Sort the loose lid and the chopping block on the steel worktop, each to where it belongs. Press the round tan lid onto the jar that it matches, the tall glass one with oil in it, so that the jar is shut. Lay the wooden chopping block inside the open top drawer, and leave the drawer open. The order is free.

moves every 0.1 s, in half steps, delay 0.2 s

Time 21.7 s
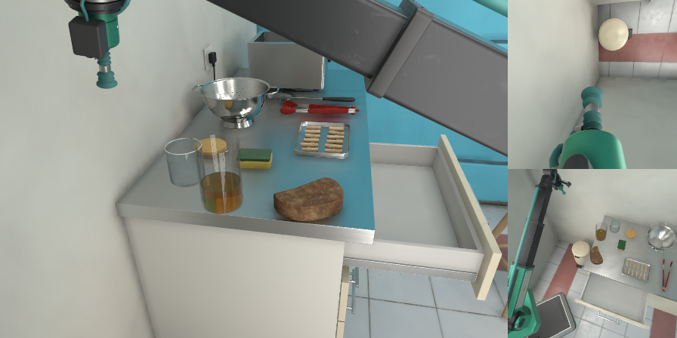C530 R453537368482596521598519496040e484501354

hold
R500506514501502508500
R502518536504506521500
R505532563508510535500
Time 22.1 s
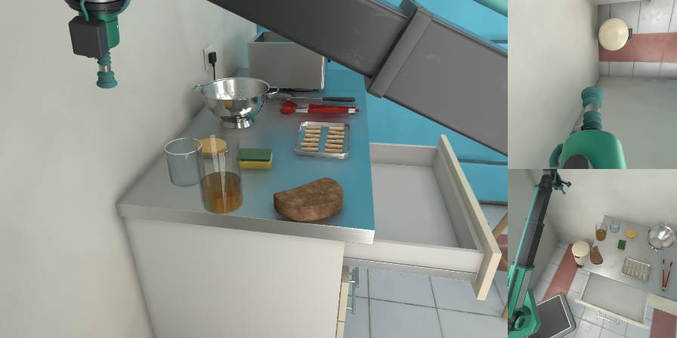C530 R453537369481596521598520496040e484501354

R506546585513514550500
R507554597514516558500
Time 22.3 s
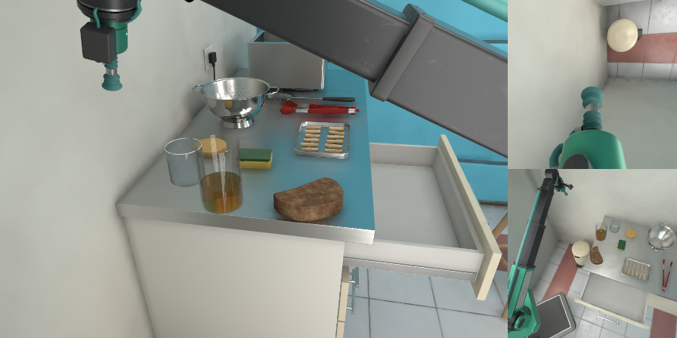C530 R453540374472593523595530494040e487504356

R506560605513518560500
R506558607510518551500
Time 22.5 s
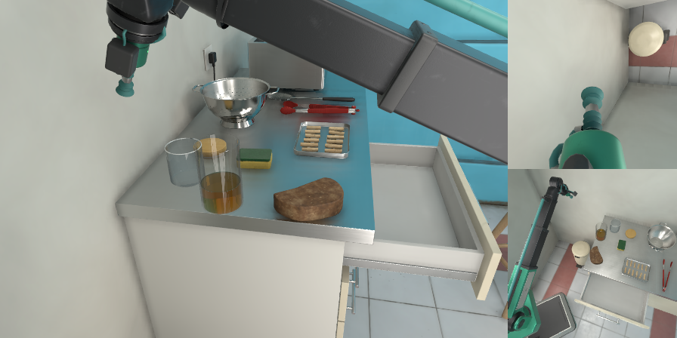C530 R454545384456585530587549490040e495511362

R506558605504518539500
R506560607497518526500
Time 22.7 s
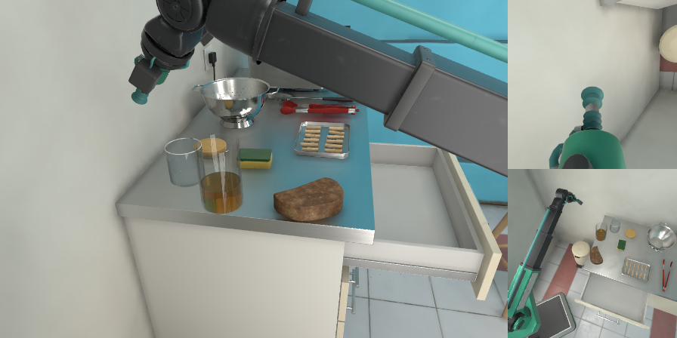C530 R455552395441572537574566487040e504523369

R506556605492518513500
R506554605491518509500
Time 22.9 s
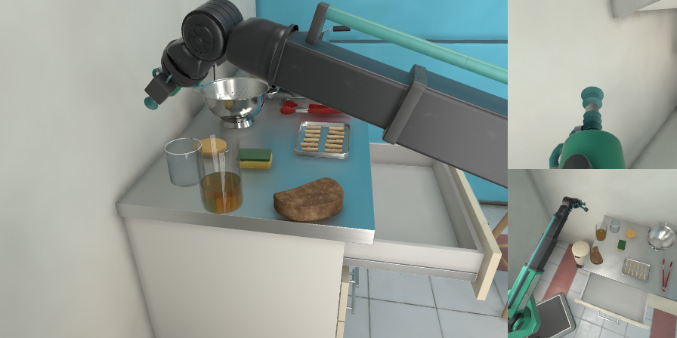C530 R455558407435564541563575483040e508533377

R506554605491516509500
R508554608491516507500
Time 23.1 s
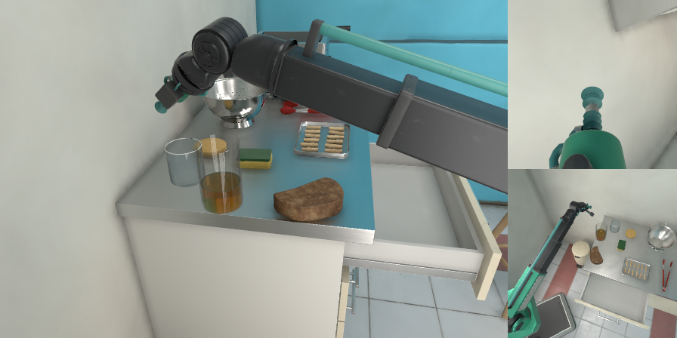C530 R456565419435563543559577476040e509539386

R508554610491516507500
R506554607493516509500
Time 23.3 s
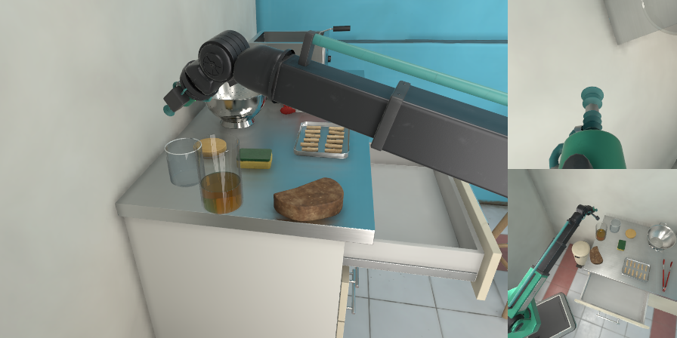C530 R457571431436562545555578470040e509545395

R506552605493516509500
R506554609491516509500
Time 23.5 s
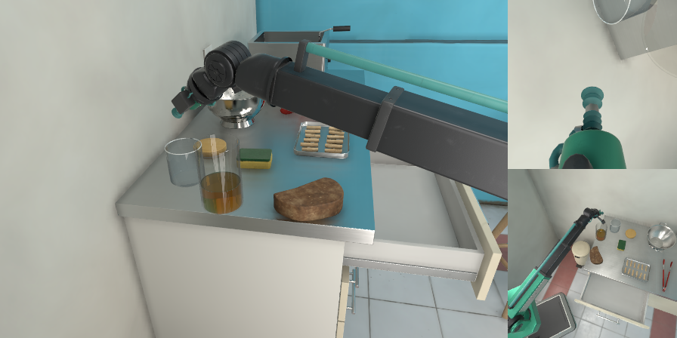C530 R457577443437562547550579464040e509550406

R506552607491516509500
R506554607484516498500
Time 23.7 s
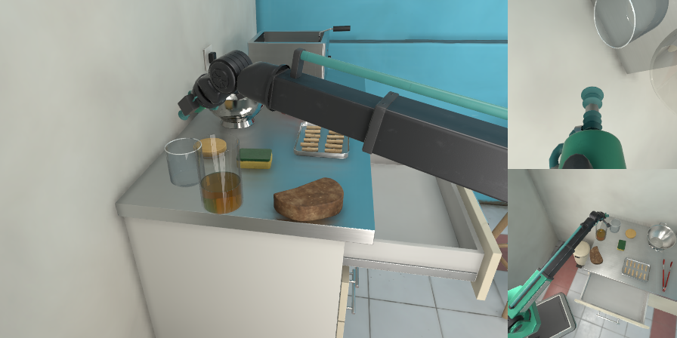C530 R458582455438561549545579459040e509556415

R506554607476514485500
R506558609465514472500
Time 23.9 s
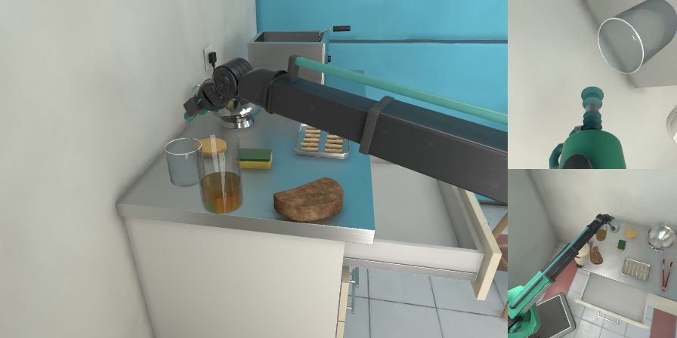C530 R459588467439561550540578453040e509561426

R506558603458516463500
R507560601454516459500
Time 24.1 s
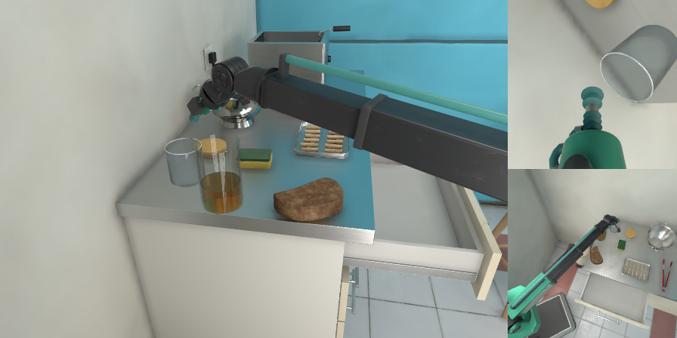C530 R459595479447571546543569442040e506563438

R507566601453514454500
R506574593457512457500
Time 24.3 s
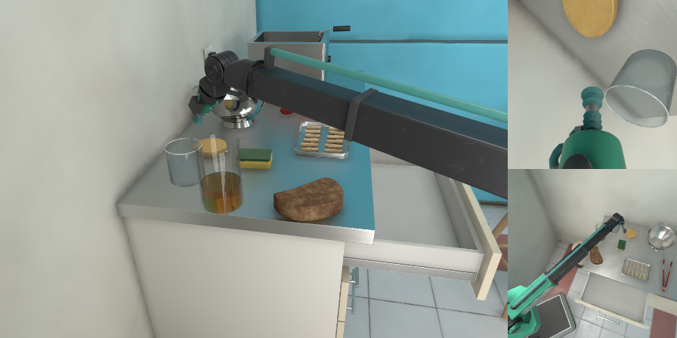C530 R460601490460585535548552429040e500563453

R503580577468508466500
R504574553478506477500
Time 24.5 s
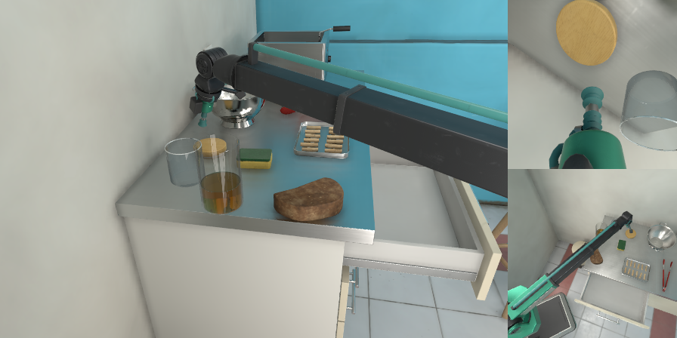C530 R461609502478595521551530420040e492564471

R503558530
R501536510
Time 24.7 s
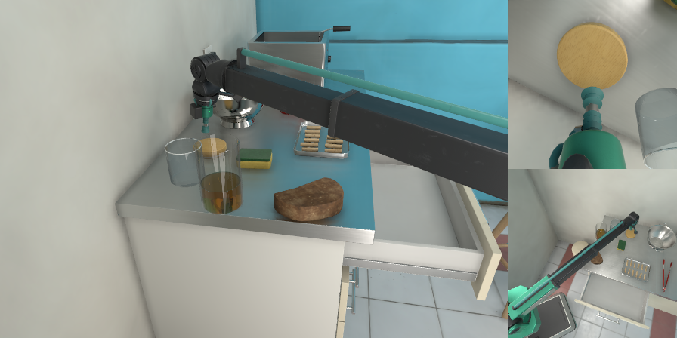C530 R461618509489599511552515416040e485570484

R500514502500500500500
hold
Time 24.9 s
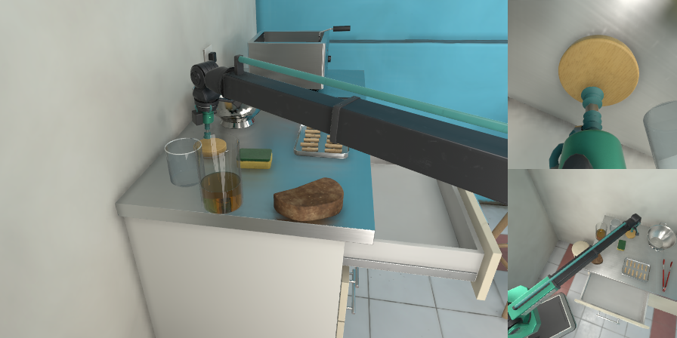C530 R461624512491599508551512415040e484576490

hold
R500500500500500500460
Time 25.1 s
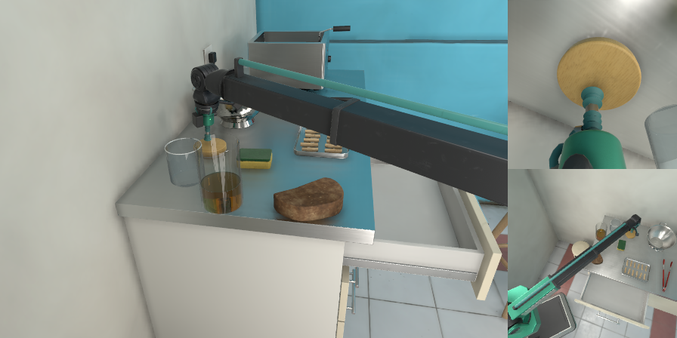C530 R461624512491599508551512415040e484577490

R500502498
R502506498
R502510498498500498500
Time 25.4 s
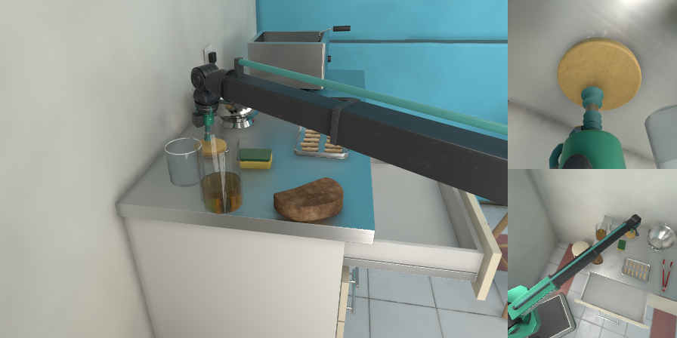C530 R461624512491599508551512415040e484577490

R504510498
R504510496498500498500
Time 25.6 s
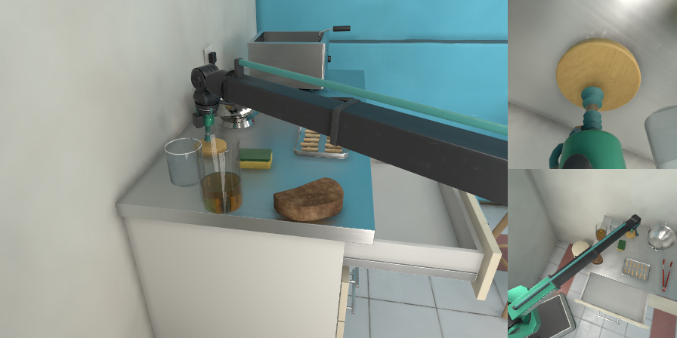C530 R461625511491599508551512415000e484578490

R504510496
R500510498
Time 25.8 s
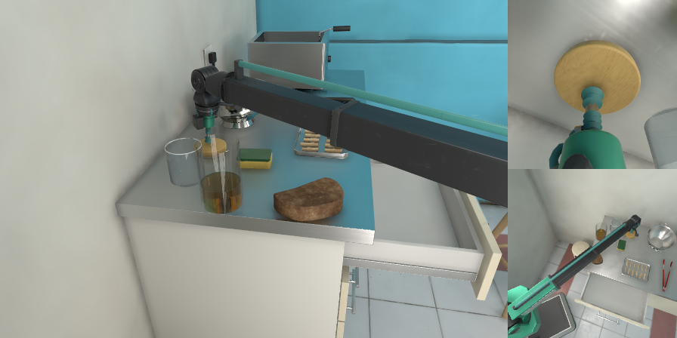C530 R462626511492599508551510415000e484579490

R500512500498500500500
R500512500
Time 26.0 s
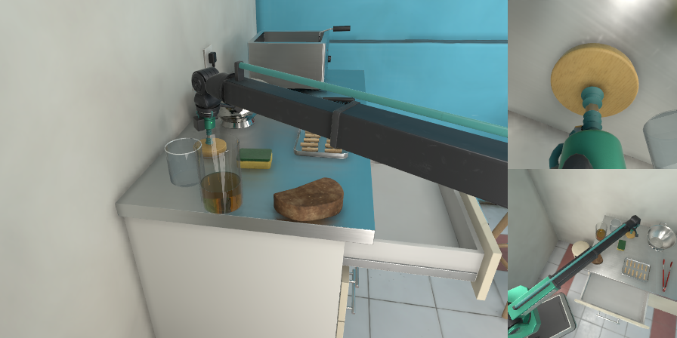C530 R462627511493600507551510415000e484580490

R500500500500500500500
hold
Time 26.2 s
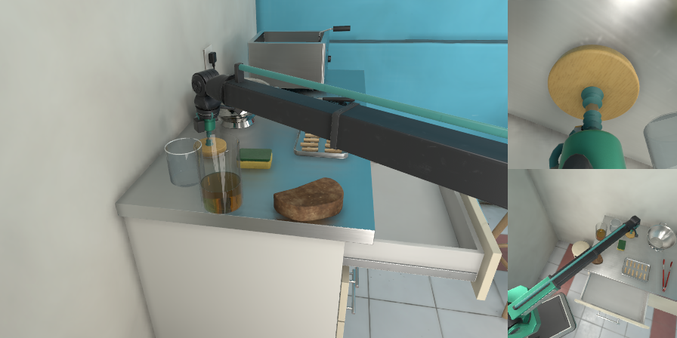C530 R462629511493600507551509415000e484581490

hold
hold
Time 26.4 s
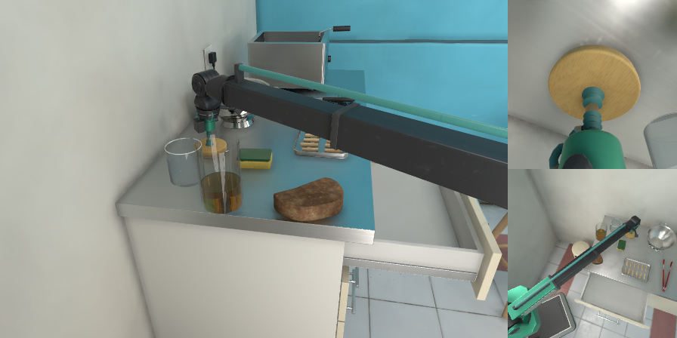C530 R462629511493600506551509415000e483581491

hold
hold
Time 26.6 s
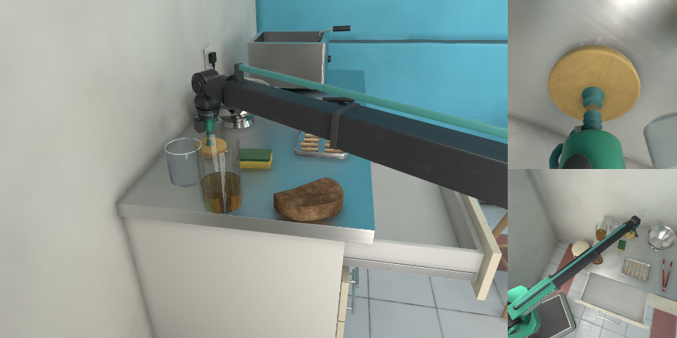C530 R462628511493600506551509415000e483581490

R500496500
R500476498504500504500
R501450494511500511500
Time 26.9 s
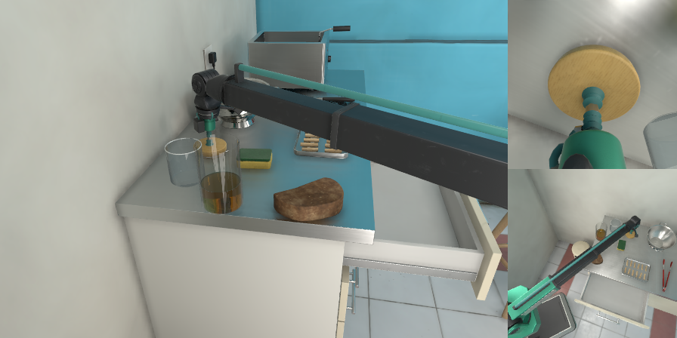C530 R462628511493600506551509415000e484581490

R504422482525500527500
R507400471541498543500
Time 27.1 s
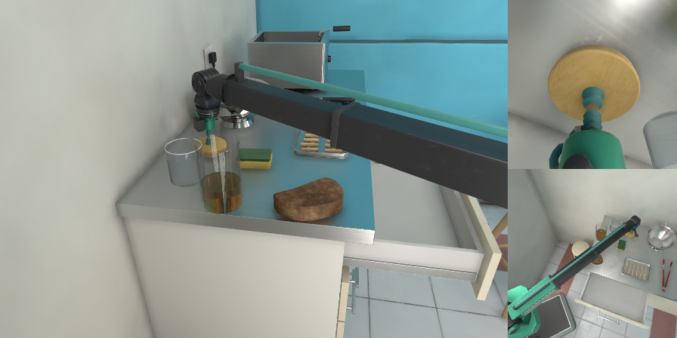C530 R462626511492599507551510415000e484579490

R511394455550496552500
R512398443552496554500
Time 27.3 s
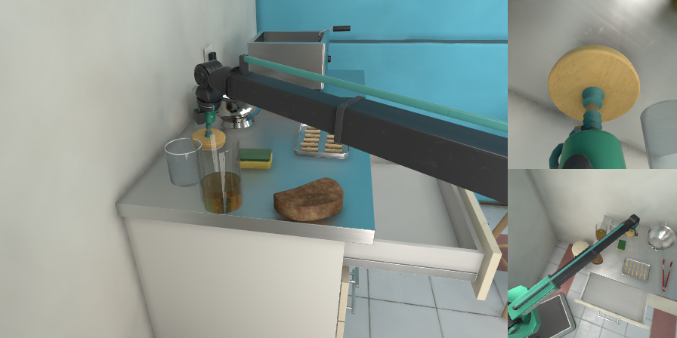C530 R462618509483597516550522416000e489573484

R516404431549496552500
R517412421539496545500
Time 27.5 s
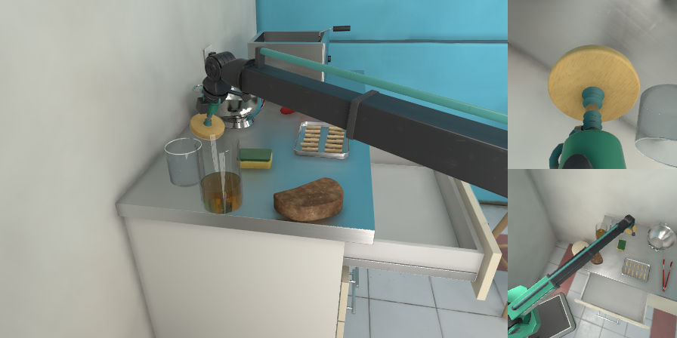C530 R463607504465588533544546423000e498567472

R518422411520494522500
R519434406496494498500
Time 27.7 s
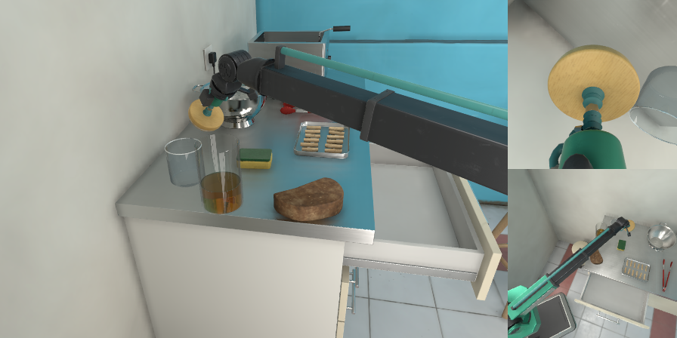C530 R465596497449572547534567434000e508564458

R519446400475492471500
R520458396461492451500
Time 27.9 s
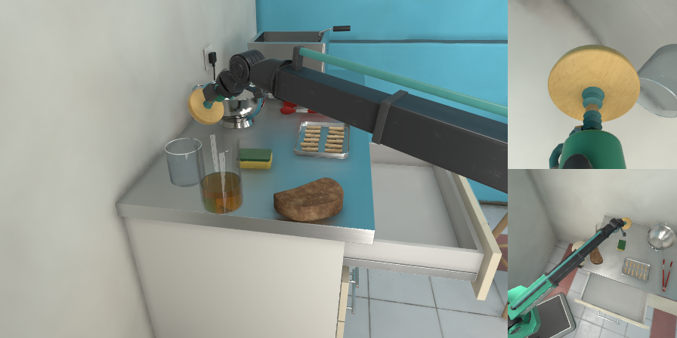C530 R467587487441562552528576441000e515561446

R523472388454492441500
R523486386453490438500
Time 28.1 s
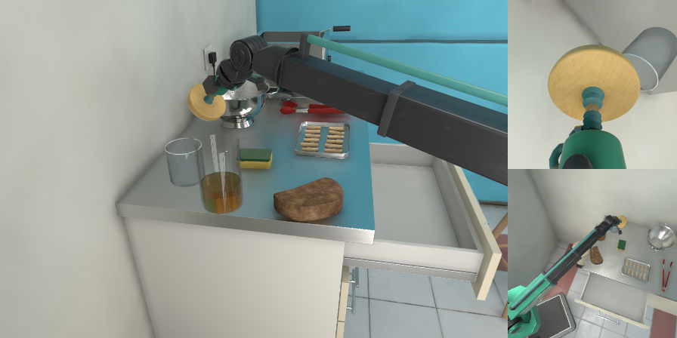C530 R469581476445571545536568436000e515552439

R522506390454490441500
R519524402462492447500
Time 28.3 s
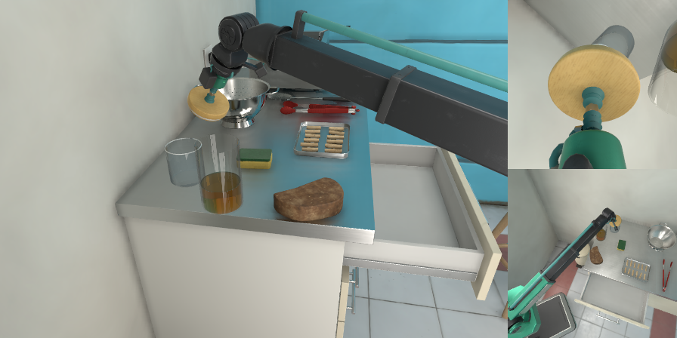C530 R472578464461587531551548428000e510541434

R514534431476494465500
R508536461488496483500
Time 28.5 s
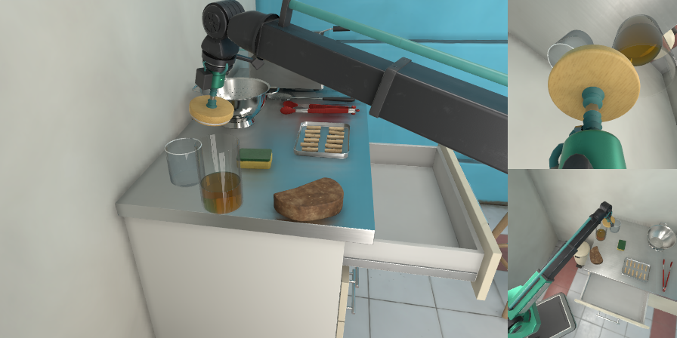C530 R474578452481597514561523424000e503537431

R506522487
R500508498
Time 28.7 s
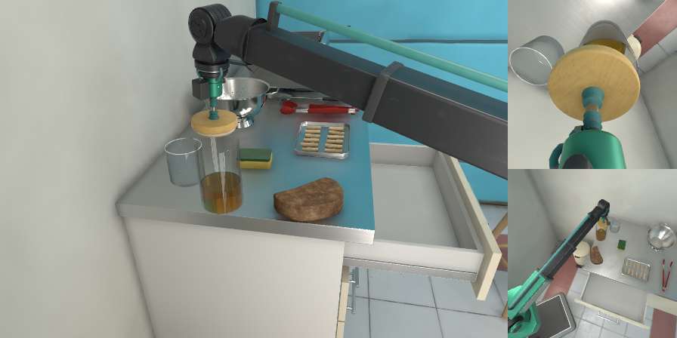C530 R476581443495600504565507425000e499539428

hold
hold
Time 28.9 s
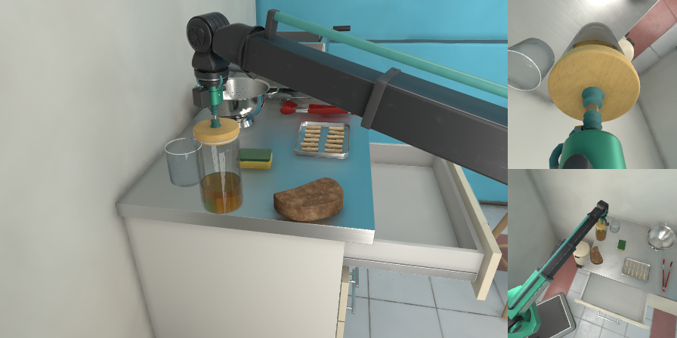C530 R477584441497600502566504425000e498541427

hold
R500504500
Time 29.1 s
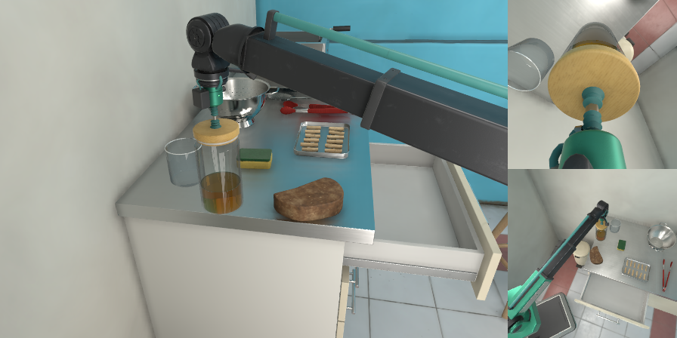C530 R476584442497600502566504425000e498542427

R498508500
R496512500
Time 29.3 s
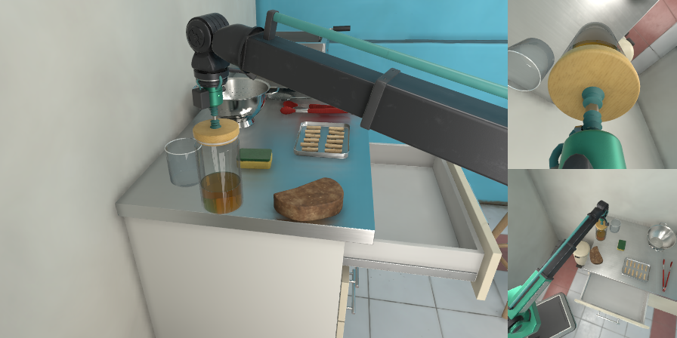C530 R476584442497600502566504425000e498542427

R498512500502500500500
R500510500
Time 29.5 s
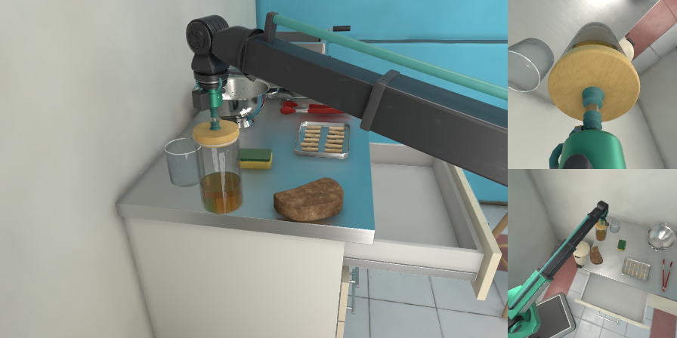C530 R476586441497600502566504425000e498542427

R500510500
R500510500
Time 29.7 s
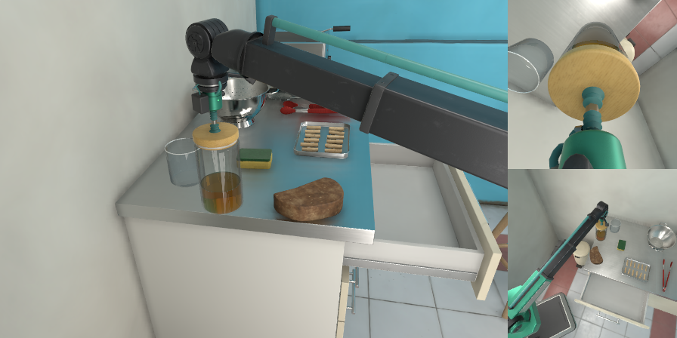C530 R476587441497600503566504425000e498544427

R500510500
R500510500
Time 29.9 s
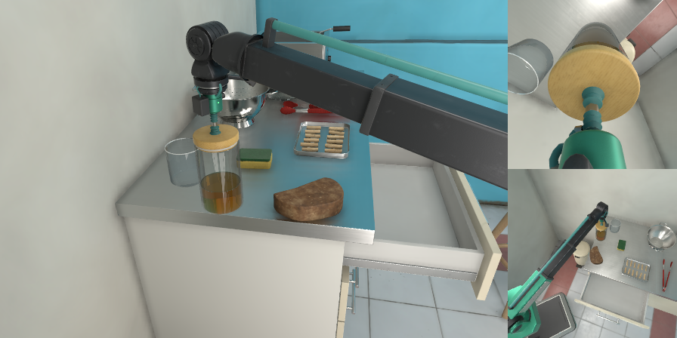C530 R476588441497600503566504425000e498545427

R500510500
R500512500
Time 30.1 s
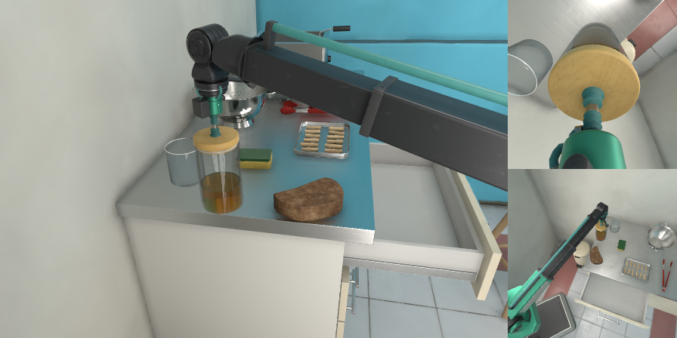C530 R476589441497600503566504425000e498546426

R500514500
R500518500
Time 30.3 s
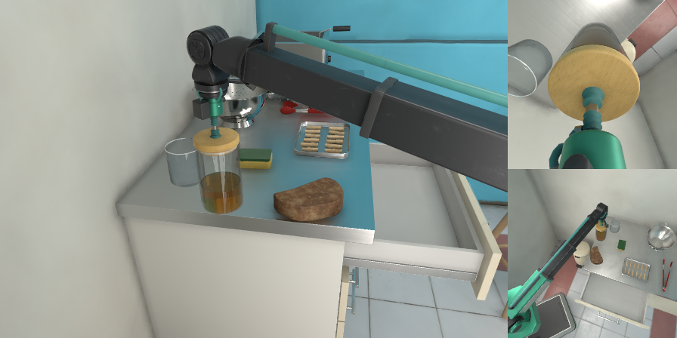C530 R476590441497600503566505425000e498547426

R500522500
R500526500
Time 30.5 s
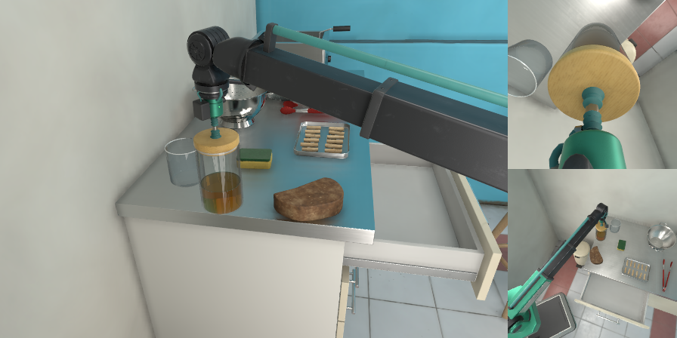C530 R476590441497600503566505425000e498547426

R500526500
R500524500
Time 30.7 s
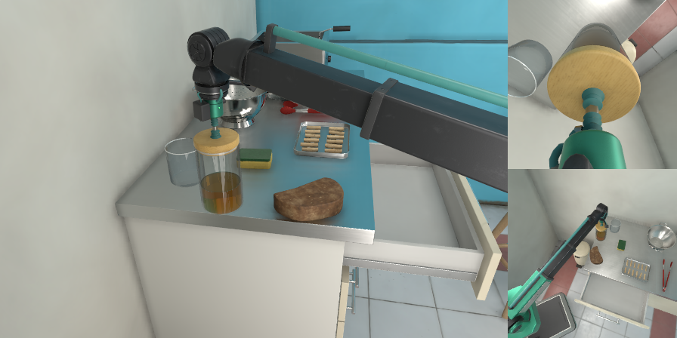C530 R476591441497600503566505425000e498548427

R498502502
hold
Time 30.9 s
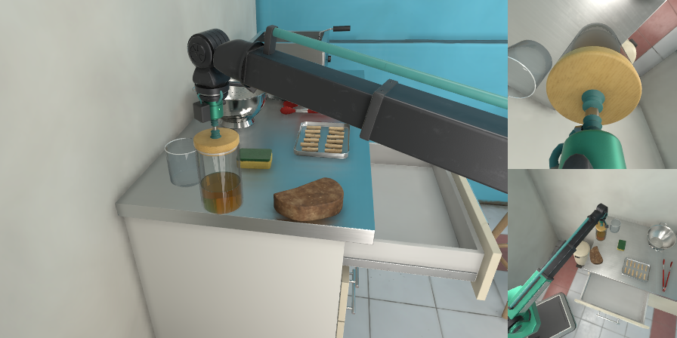C530 R476591441497600503566505425000e498548427

R500500500
hold
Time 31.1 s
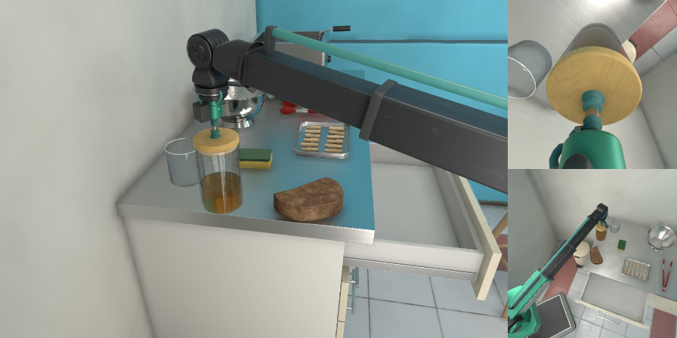C530 R476591442497600503566504425000e498548427

hold
hold
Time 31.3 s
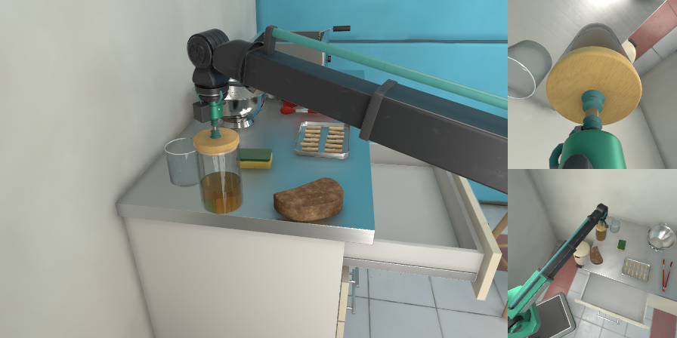C530 R476592442497600503566504425000e498548427

R500500500
R500498500
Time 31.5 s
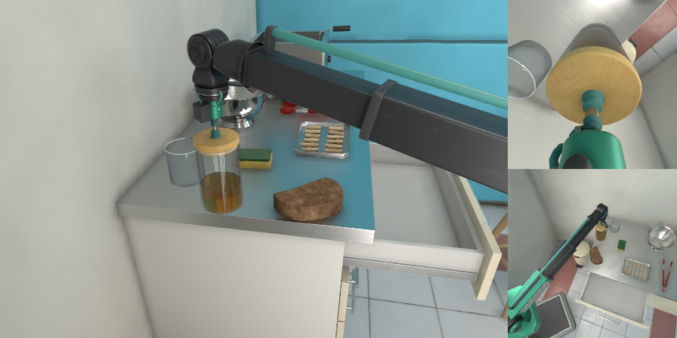C530 R476591442497600503566504425000e498548427

hold
hold
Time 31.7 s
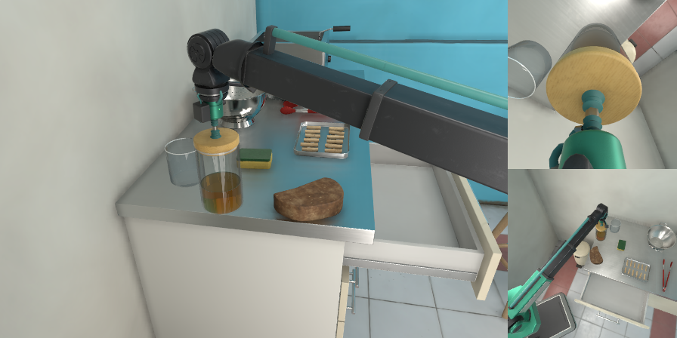C530 R476591442497600503566504425000e498548426

R500498500500500500530
hold
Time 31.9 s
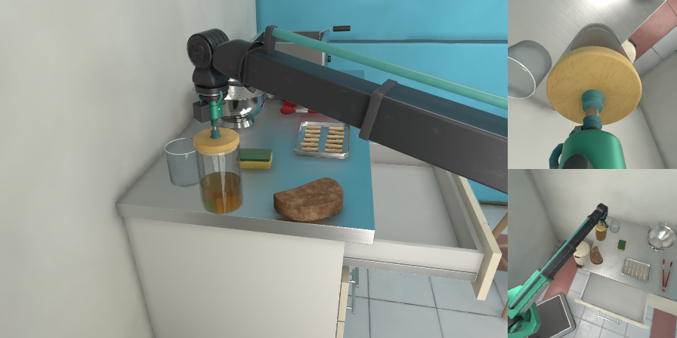C530 R476591442497600503566504425000e498548426

hold
hold
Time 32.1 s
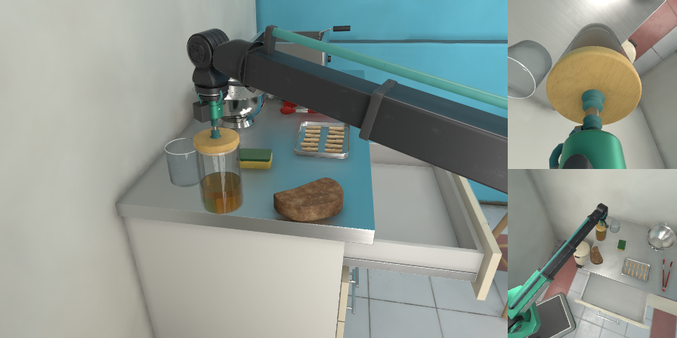C530 R476591441497600503566504425000e498548426

hold
hold
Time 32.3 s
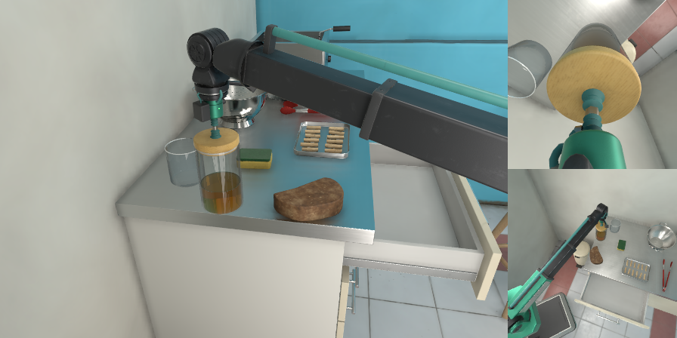C530 R476591441497600503566504425040e498548426

R508492499502500504500
R520474498507502511500
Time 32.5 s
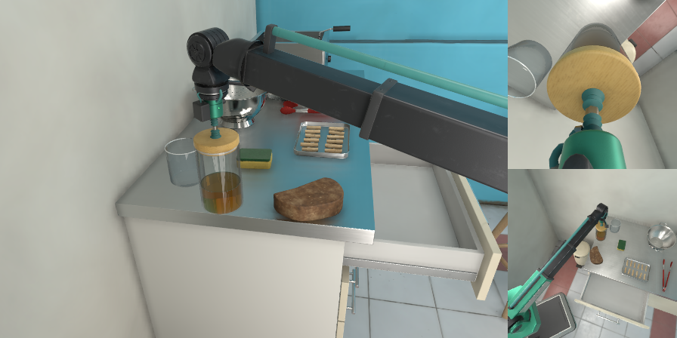C530 R476591441497600503566504425040e498548426

R549464493519504528500
R584466489533506548500
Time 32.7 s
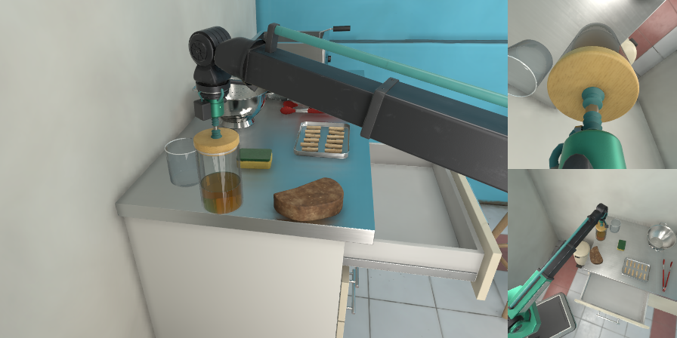C530 R477590441495600504566507425040e499547426

R608486486540506557500
R610514486540506557500
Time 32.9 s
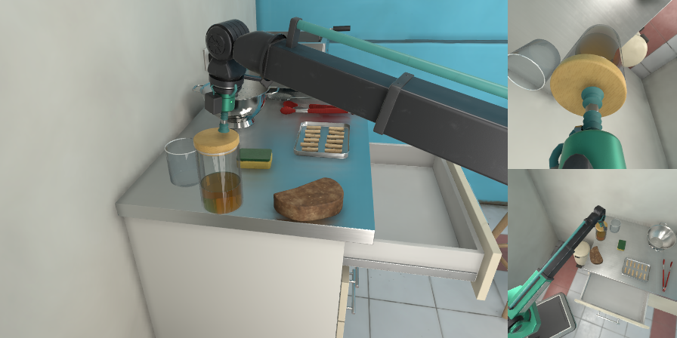C530 R483585441481597514562522425040e508544422

R604542488530508540500
R600562489511508513500
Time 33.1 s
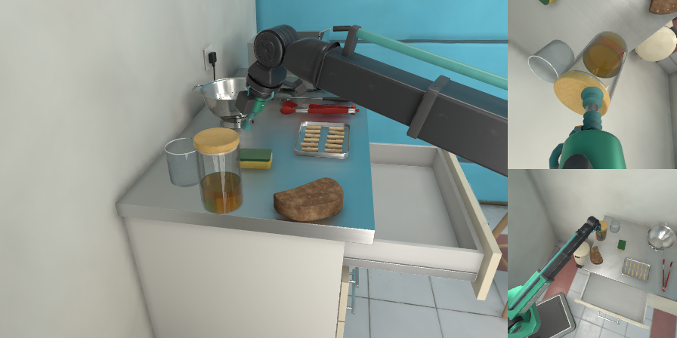C530 R496585439462588528553546429040e529547413

R592576490488506485500
R584584491466506460500
